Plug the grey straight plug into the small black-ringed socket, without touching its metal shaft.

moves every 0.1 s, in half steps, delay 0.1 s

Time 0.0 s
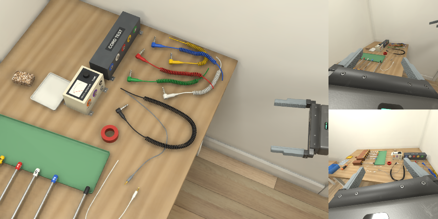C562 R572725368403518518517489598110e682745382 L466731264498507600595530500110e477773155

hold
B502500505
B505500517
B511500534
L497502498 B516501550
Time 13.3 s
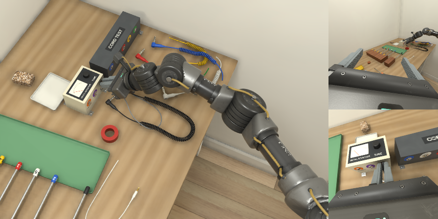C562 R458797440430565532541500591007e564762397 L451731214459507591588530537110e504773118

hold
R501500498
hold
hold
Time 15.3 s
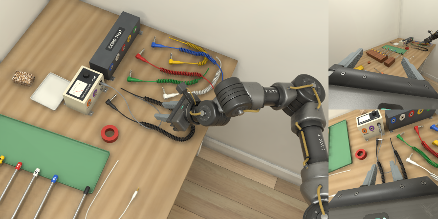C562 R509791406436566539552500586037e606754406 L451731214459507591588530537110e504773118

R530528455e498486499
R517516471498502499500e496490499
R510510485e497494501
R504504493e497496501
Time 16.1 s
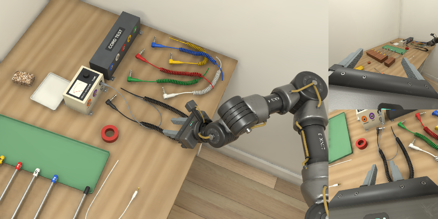C562 R512794400437567539553500585037e606752407 L451731214459507591588530537110e503773118

R499512502
R496526502500502500500
R494544506
R493554507
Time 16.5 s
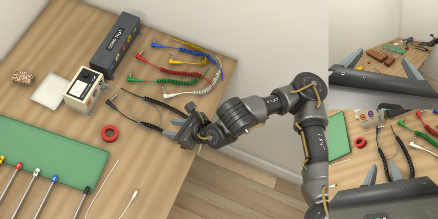C562 R511800401437567540554500584037e606754407 L451731214459507591588530537110e503773118

R494558508
R497548505501500498500
R496536502
R497522501500500500500
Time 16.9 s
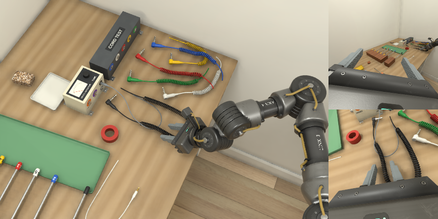C562 R510809402438567540554499584037e607757406 L451731214459507591588530537110e503773118

hold
hold
R500500500
R500500500500500500497
hold
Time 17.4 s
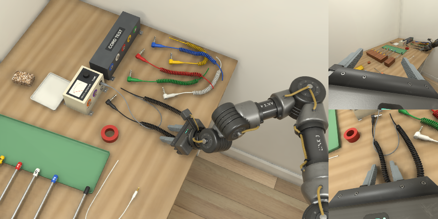C562 R510810402438567540554500584037e608758406 L451731214459507591588530537110e503773118

hold
R500500500500500500497
hold
R500500500500500500497
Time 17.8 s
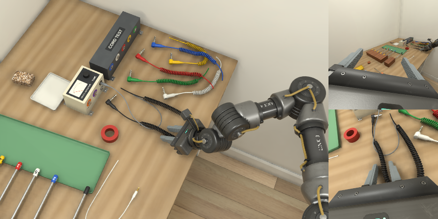C562 R510810402438567540554500584031e608758406 L451731214459507591588530537110e503773118

hold
R500498500500500500497
hold
R500500500500500500497
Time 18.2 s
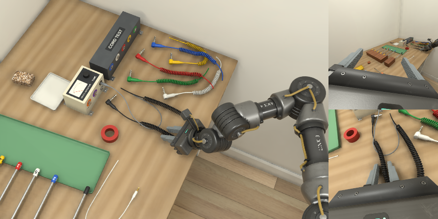C562 R510810402438567540554500584025e608758406 L451731214459507591588530537110e503773118

hold
R500500500500500500497
hold
R500500500500500500497
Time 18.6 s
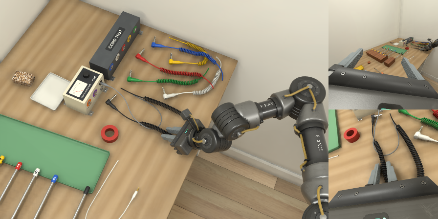C562 R510810402438567540554500584019e608758406 L451731214459507591588530537110e503773118

R500500500
R500500500500500500497
hold
R500500500500500500497
hold
R501500496500496500497
R504500491500492500500
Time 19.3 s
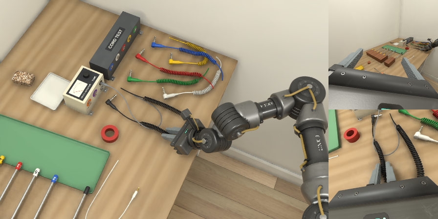C562 R510810402438567540554500584015e608758406 L451731214459507591588530537110e503773118

R508498484500486500500
R511498476500482500500
R512498472500478500500
R514498468499476502500
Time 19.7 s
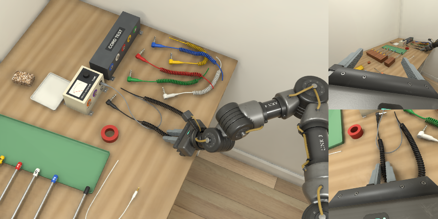C562 R512810398434567534545499589015e613756406 L451731214459507591588530537110e503773118

R514500471499474502500
R513498473500476500500
R511498481500482500500
R507500486500488500500
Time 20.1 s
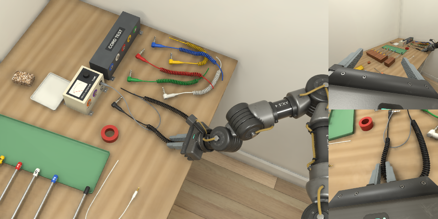C562 R515810392429567522529499596015e620753405 L451731214459507591588530537110e503773118

hold
hold
hold
R500500500500500500517
hold
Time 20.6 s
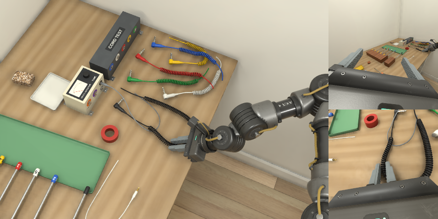C562 R515810392429567520527500596015e621752405 L451731214459507591588530537110e503773118

hold
hold
R500498500
R501488498
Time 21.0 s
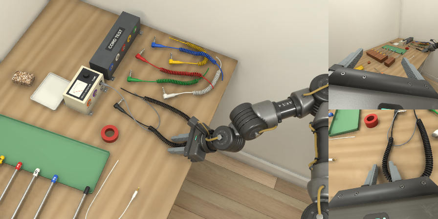C562 R515810392429567520527499596032e621752405 L451731214459507591588530537110e503773118

R503474499500500500509
R503450499
R502430501500500500506
R497420501
